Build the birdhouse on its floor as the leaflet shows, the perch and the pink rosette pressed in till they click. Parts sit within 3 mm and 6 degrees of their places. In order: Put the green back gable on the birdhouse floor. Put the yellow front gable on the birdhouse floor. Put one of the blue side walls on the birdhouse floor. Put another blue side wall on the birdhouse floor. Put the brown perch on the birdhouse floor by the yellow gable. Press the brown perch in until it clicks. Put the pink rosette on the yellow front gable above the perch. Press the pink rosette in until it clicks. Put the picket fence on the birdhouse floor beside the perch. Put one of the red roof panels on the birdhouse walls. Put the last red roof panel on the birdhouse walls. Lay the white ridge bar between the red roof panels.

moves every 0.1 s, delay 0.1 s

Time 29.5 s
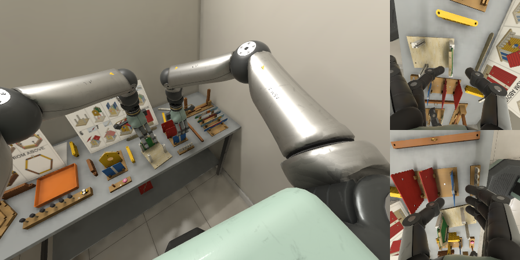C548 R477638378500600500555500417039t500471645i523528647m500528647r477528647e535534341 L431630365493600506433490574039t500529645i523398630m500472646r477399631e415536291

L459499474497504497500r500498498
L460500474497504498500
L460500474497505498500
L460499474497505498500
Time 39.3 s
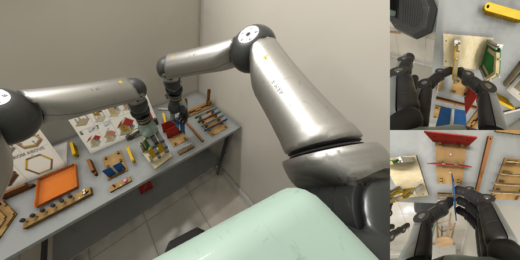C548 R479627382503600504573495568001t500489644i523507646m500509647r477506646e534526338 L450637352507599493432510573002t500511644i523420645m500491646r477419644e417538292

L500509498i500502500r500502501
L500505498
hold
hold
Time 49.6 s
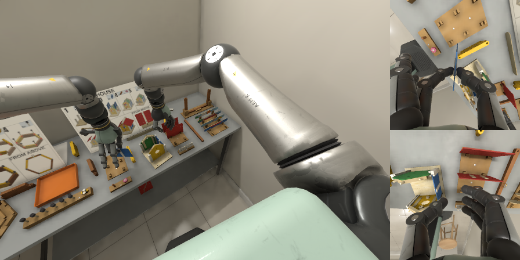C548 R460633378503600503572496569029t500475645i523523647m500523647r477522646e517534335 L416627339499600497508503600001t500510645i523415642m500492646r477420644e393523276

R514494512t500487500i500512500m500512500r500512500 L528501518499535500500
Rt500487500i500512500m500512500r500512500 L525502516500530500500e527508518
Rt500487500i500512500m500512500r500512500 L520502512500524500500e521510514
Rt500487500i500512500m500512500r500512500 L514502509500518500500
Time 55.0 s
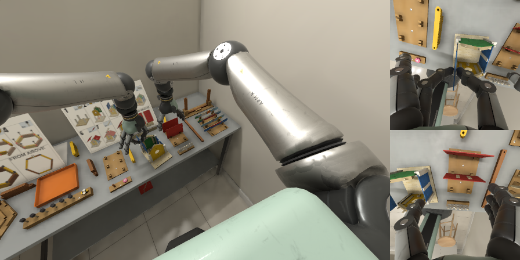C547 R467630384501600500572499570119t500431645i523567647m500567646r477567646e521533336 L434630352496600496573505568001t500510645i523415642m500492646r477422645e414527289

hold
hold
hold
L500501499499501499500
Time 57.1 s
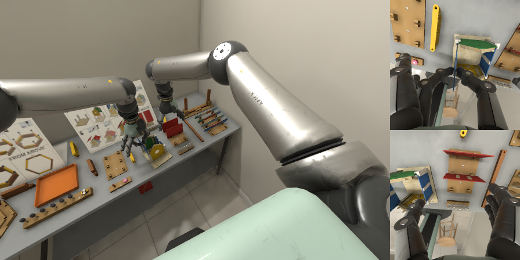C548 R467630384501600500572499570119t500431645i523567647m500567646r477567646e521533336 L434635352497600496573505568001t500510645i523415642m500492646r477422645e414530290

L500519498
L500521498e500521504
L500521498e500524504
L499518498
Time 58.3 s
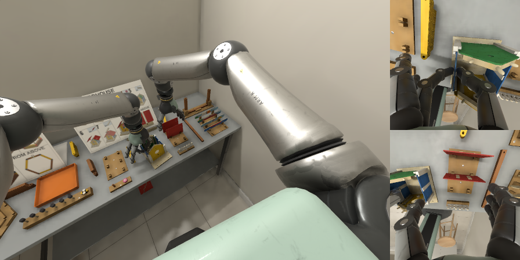C548 R467630384501600500572499570119t500431645i523567647m500567646r477567646e521533336 L434649352497600496573505568001t500510644i523415642m500491646r477422645e414541291

L501489498
L501480498t500501500
L500473498500499500500t500501500m500499500
L500467495501494500500t500503500m500497500
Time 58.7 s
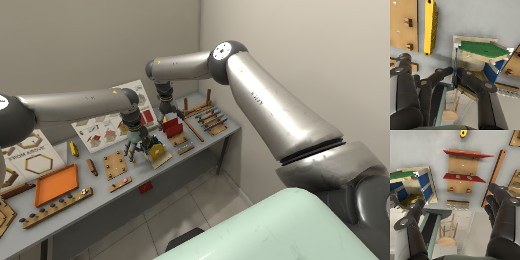C548 R467630384501600500572499570119t500431645i523567647m500567646r477567646e521533336 L434643352497600496573505569005t500512645i523415642m500490647r477422645e413538291

L500467490501487500500t500507500i500494496m500493500r500492496
L498473480501472499500t500510500i500491494m500490500r500486492
L496481471502458499500t500512500i500487491m500489500r500481488
L492489468502449499500t500512500i500488491m500488500r500487491
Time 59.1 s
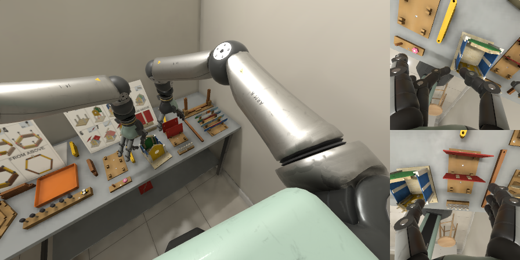C548 R466630384501600500572500570119t500431645i523567647m500567646r477567646e520533336 L434631346499600497548503587019t500519645i523409638m500482647r477413640e406531286

L486492469502445499500m500492500r500489492e466504479
L477497474501443499500i500495495r500493495e471500479
R500499498 L470500480500443499500e475500480
R496499494 L465502484500443499500i500498498e479499481
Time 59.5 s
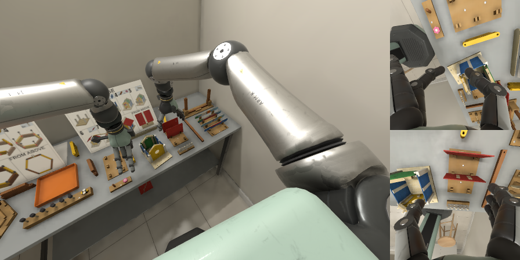C547 R467630384501600500572499569119t500431645i523567647m500567646r477567646e521533336 L426629335500600500469500595038t500528645i523400631m500473647r477398630e391531276

R490500488 L463502485499443500500i500498498r500499499e479503481
R481499481 L465502484499444500500r500498498e480508482
R474498475 L469504483498444499500e485505485
R471499472 L478506484495444498500e490506490
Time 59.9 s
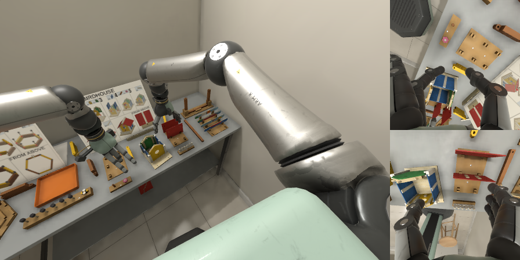C548 R460630378501600500572500569119t500431645i523567647m500567646r477567646e518533335 L411630328501600499408501540039t500529645i523402633m500473647r477399631e381532267

R471498472 L487507485492445496500i500497498e495506496
R471499472 L494508484490444494500e495508496
R472501473 L498509484489444494500i500496496
R478507478 L499510483488445493500i500497497e489515489
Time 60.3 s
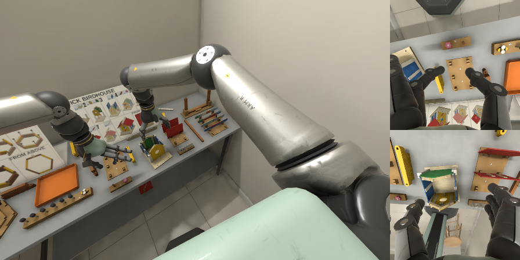C547 R447630367501600500572499569119t500431645i523567647m500567646r477567646e510533331 L406633322511599491409506458039t500529645i523400632m500473647r477399631e376534262

R485514484 L499509483489445492500e486515483
R493523491 L498510484490447490500e478521472
R499529496 L499512485493451486500
R502529499 L498515487497455482500
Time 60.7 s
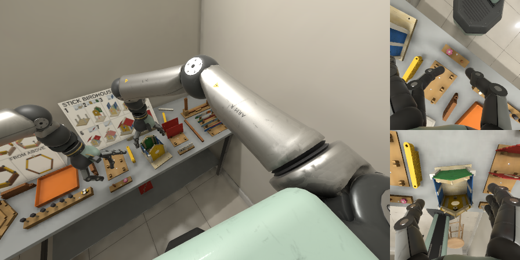C547 R441638361501600500572499570119t500431645i523567647m500567646r477567646e504538329 L405638315532595493468503405039t500529645i523398629m500473647r477399631e369542254

R502526500 L498516488501457479500
R502522499 L498517488503459477500
R502518499 L498516488504461478500
R502512499 L499512491503470483500
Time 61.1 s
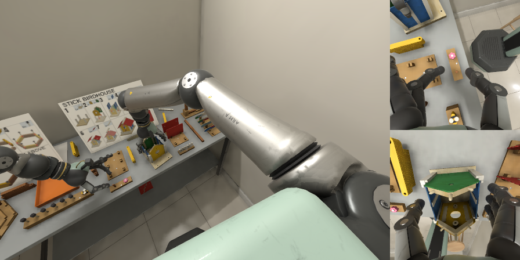C547 R441649361501600500572499570119t500431645i523567647m500567646r477567646e503546328 L405646311556580521531503405039t500529645i523398629m500473647r477399631e360557228

R502508500 L500507494503479488500
R502504501 L502503498502489494500
hold
hold
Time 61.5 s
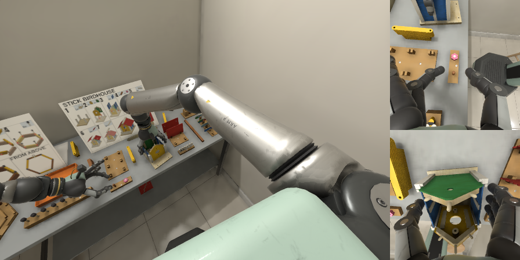C547 R441653362501600500572499570119t500431645i523567647m500567646r477567646e502549328 L404649310559571538555499417039t500529645i523398629m500473647r477399631e358562213

hold
L501499499
hold
R503498499 L502499500
hold
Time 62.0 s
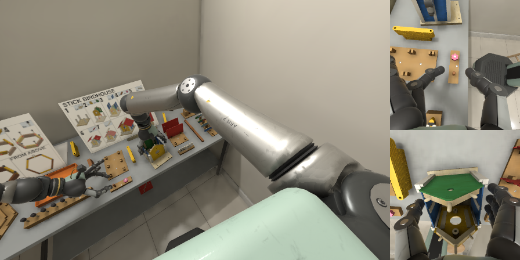C547 R441653362501600500572499570119t500431645i523567647m500567646r477567646e502549328 L404649310559571538555499417039t500529645i523398629m500473647r477399631e358562212

hold
hold
L502506500t500498500m500502500r500498498
L503513501t500495500m500505500
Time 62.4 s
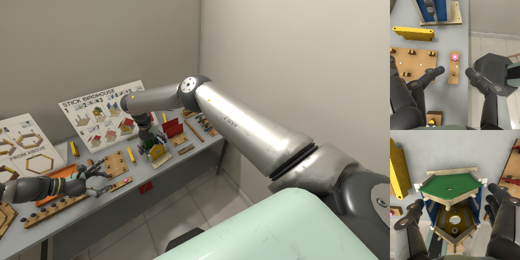C547 R442653362501600500572499570119t500431645i523567647m500567646r477567646e502549328 L404649310559571538555499417039t500529645i523398629m500473647r477399631e358562212

L503519501
L502520501t500495500m500505500
L501517499t500495500m500505500
L501512499t500495500m500505500
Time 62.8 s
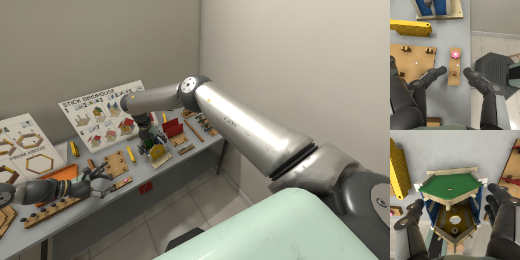C547 R442653362501600500572499570119t500431645i523567647m500567646r477567646e502549328 L405656310559571538555499417030t500525645i523398629m500477647r477400631e359566215

L501506499t500495500m500505500
L501501500500500500500t500495500m500505500
Lt500495500m500505500
Lt500495500m500505500
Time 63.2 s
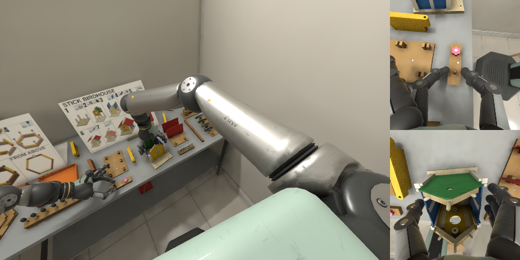C547 R442653361501600500572499570119t500431645i523567647m500567646r477567646e502549328 L405660310559571538555499417019t500519645i523398629m500483647r477400631e359567216

Lt500495500m500505500
Lt500495500m500505500
Lt500495500m500505500
L501499499t500495500m500505500
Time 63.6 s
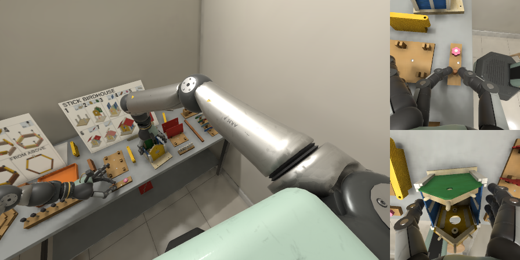C547 R442653362501600500572499570119t500431645i523567647m500567646r477567646e502549328 L405660311559571538555499417007t500514645i523398629m500489647r477400631e359567216

Lt500499500m500503499
Lt500497498i500502502m500508496r500499499
Lt500493497i500506505m500513494r500502502
Lt500492496m500513494r500506505
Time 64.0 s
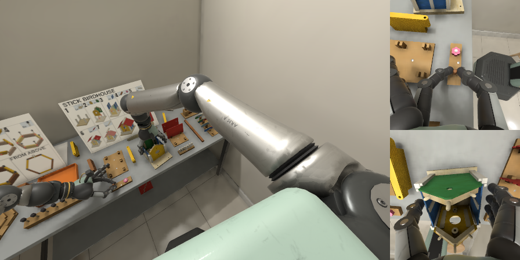C547 R442653362501600500572499570119t500431645i523567647m500567646r477567646e502549328 L405660310559571538555499417004t500513645i523398629m500490647r477400632e359567216

Rt500502500i500498500m500498500r500498500 Lt500491496i500506505r500507505
Rt500506500i500495500m500494500r500494500 L501496499i500506505r500507505
Rt500509500i500492500m500491500r500491500 L502493499i500507505r500505504
Rt500511500i500490500m500490500r500490500 L502486500t500492497i500507505r500507504
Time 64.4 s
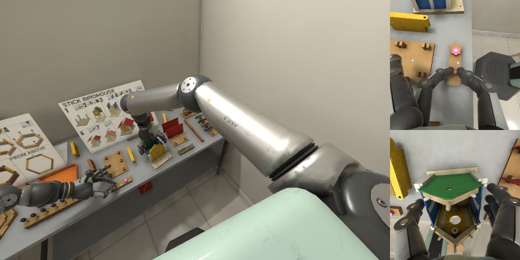C547 R442653361501600500572499570114t500433645i523565647m500565647r477565647e502549328 L405659310559571538555499417002t500511644i523405635m500491646r477408638e359567216

Ri500489500m500489500r500489500 L504480500501501501500i500507504
Rt500506499i500495500m500495500r500495500 L511478502503503507500i500507504
Rt500495500i500495500m500495500r500495500 L520482503505506513500i500506503r500505503e498488505
Rt500498500i500499500m500498500r500498500 L531488505508509520500i500506503r500505503e499491511
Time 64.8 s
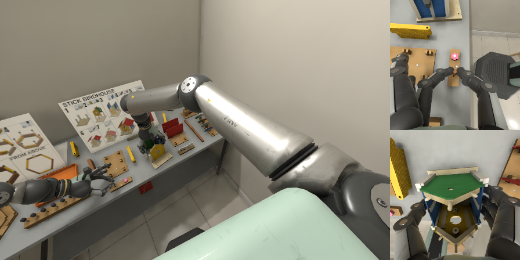C547 R442653361501600500572499570093t500442645i523554647m500553646r477553646e502549328 L407653311557572538553503415002t500511644i523414641m500491646r477415642e359565214

Rt500510502i500493501m500492501r500493501 L539495506509511525500
Rt500527501i500487501m500486501r500487501 L542498506510512527500i500505502r500502501
Rt500534499i500483500m500482500r500483500 L543499506511513528500
Rt500529499i500487500r500485500 L542500505511513528500
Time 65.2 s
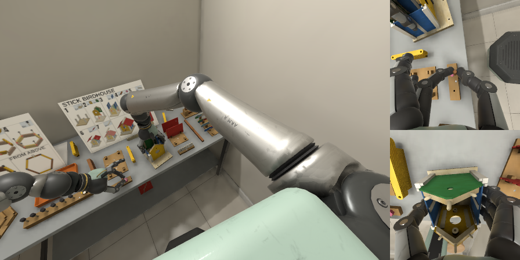C547 R441652362501600500572499570090t500443646i523550647m500551647r477550647e502548328 L421650313537583542534529411002t500511644i523419644m500491646r477419644e359562222

Rt500530498i500483499m500479499r500482499 L542500505511513528500e517506556
Rt500526498i500485499m500481499r500483499 L542500505510512528500e526506567
Rt500523499i500487499m500482499r500485499 L542501506511512528500e537507574
Rt500519499i500489499m500484499r500487499 L541503510511512528500
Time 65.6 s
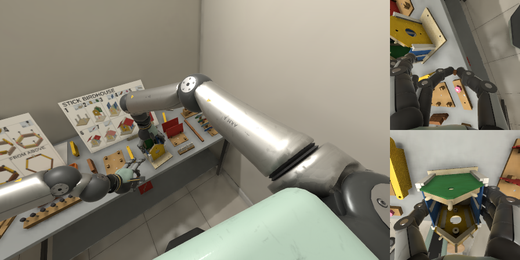C547 R442652362501600500572499570089t500444646i523549647m500551647r477549647e502548328 L438650316511586551500551414002t500511644i523422645m500491646r477419644e366565245

Rt500517501i500491500m500488500r500490500 L537504515510511526500
Rt500506500i500502500m500499500r500502500 L532507525510511525500
Rt500507500m500501500 L527511533510510524500e565515549
Rt500509500i500502500m500499500r500502500 L523513537509509522500e559511537
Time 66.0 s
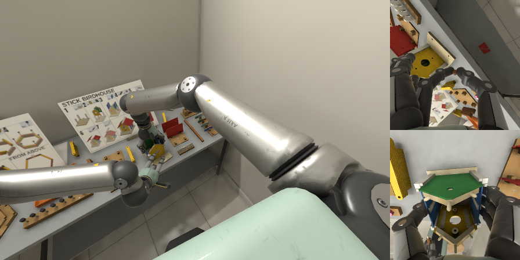C547 R441652361501600500572499570090t500443645i523549647m500551647r477549647e501548328 L453652323490576564464557426002t500511644i523422645m500491646r477419644e389570275

Rt500509500 L517513537508508520500e547504526
Rt500509500 L508512532506505515500e532496518
Ri500498500m500495501r500498500 L500508525503503509500
Rt500509500m500494501 L494505516
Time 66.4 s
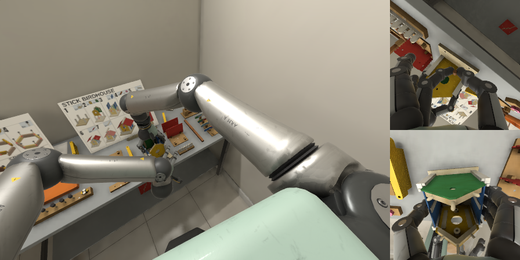C547 R441652361501600500572499570091t500445645i523553647m500554646r477553647e501548328 L460657338478563574440551439002t500511644i523422645m500491646r477419644e410573287

Ri500496500m500492501r500497500 L493502508
Rt500509500r500496500 L496500503501500500500
Rt500510500i500495500m500491500
Rm500490500r500495500
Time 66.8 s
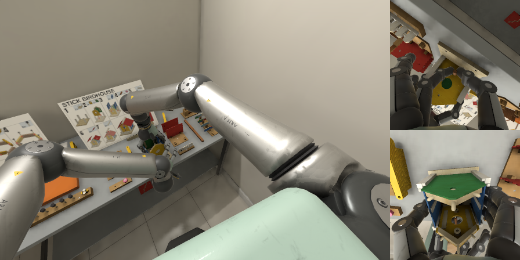C547 R441652361501600500572499570090t500446645i523553647m500554646r477553646e502549328 L458659344477562575437550440002t500511644i523422645m500491646r477419644e411569289

Ri500495500m500489500r500495500
Rt500511500r500495500
Rt500512500i500494499m500489500r500494500
Rm500488500 L500499498
R500499498t500513500i500494500 L500499497
Rt500514501m500488501
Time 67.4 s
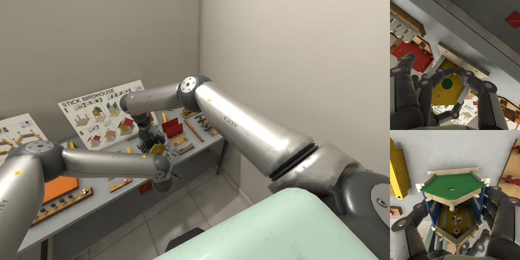C547 R441652361501600500572499570090t500445644i523551646m500553646r477551646e502549328 L458659344477561575437550440002t500511644i523422645m500491646r477419644e411569289

Rt500515501m500487501r500494501
Ri500494501
Rt500516501m500486501
L500499500
Rt500517500r500493500 L499499502501501501500
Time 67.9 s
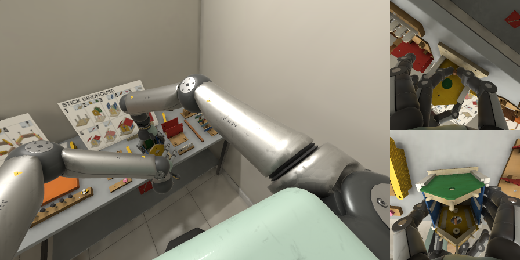C547 R441652361501600500572499570090t500445645i523551646m500553646r477551647e501549328 L458659343477562575438550440002t500511644i523422645m500491646r477419644e411569289

Rt500518500i500493501m500485500 L498499504501502502500
L498499504501502502500
Rt500519500m500484500 L499500502501502502500
hold
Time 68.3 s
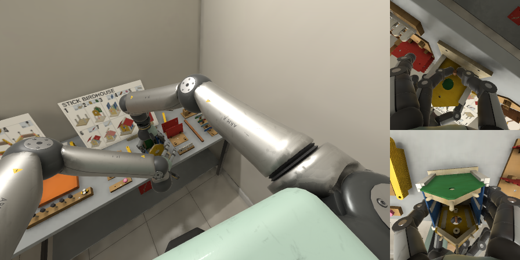C547 R441652361501600500572499570089t500445645i523551647m500553647r477551647e501549328 L456659345477560577435549442002t500511644i523422645m500491646r477419644e411566289

Rt500520500m500483500r500493500
Ri500492500
Rt500521499r500492500
Rm500482499
Rt500522499 L500499500
Rt500522499m500481499 L499499501
Rt500523499 L498499502
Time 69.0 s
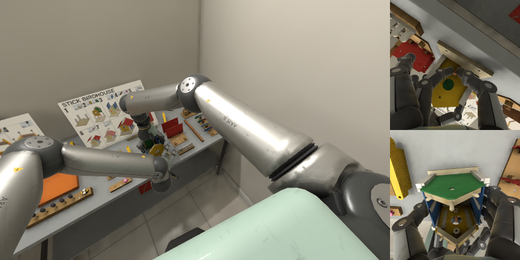C547 R441652361501600500572499570089t500445645i523551647m500552646r477551646e501549328 L456660345478559577434549443002t500511644i523422645m500491646r477419644e412566290

L498499503
Rt500524499i500491500m500480500 L498499502
Rr500491501 L498499501
Rt500525499m500479500
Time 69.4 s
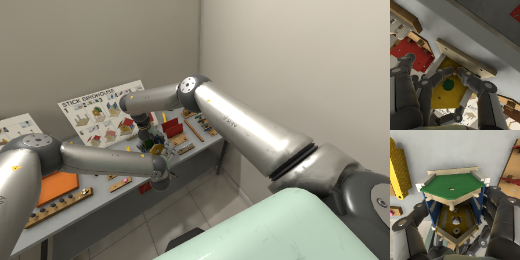C547 R441652361501600500572499570089t500445645i523551647m500552646r477551646e501549328 L455660347477559577434549443002t500511644i523422645m500491646r477419644e412564290

hold
Rr500491500
Rt500526499m500478499
Lt500496499m500507498
R501499499 Lt500499500m500501500
Rt500527499m500477499r500490500 Lt500501500m500499500
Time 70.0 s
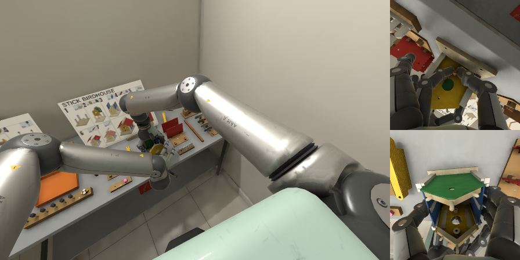C547 R441652361501600500572499570089t500445645i523551647m500552646r477551647e501549328 L455660347477559577434549443003t500511645i523422645m500491647r477419644e411563290

Ri500490500
Rm500476499 Lt500501499m500500499
Lt500501499m500499499
Rt500528499 Lt500505500i500498499m500495500r500499499
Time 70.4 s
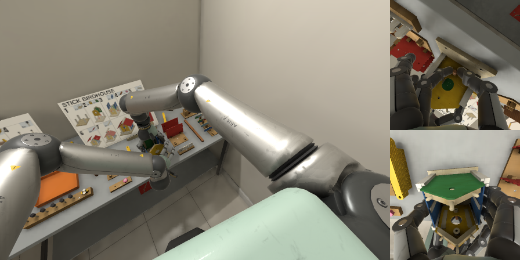C547 R441652361501600500572499570089t500445645i523551647m500552646r477551647e501549328 L455660347477559577434549443006t500513645i523422645m500489647r477419644e411563290

Rm500475499 Lt500509500i500488494m500491500r500489493
Rt500528498i500490499 Lt500507501i500483491m500493500r500484490
Rt500529498 Li500486492r500485490
Rm500474498 Li500488491r500488492
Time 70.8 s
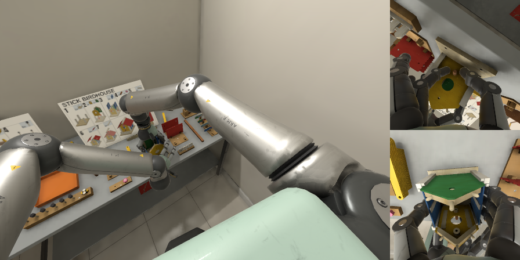C547 R441652361501600500572499570089t500446645i523551647m500552646r477551647e501549328 L455660347477559577434549443019t500519645i523411640m500482647r477411639e411563290

Li500495496r500493494
Ri500489500r500489500 Li500495496r500495496
Rt500530498m500473498
Li500496496
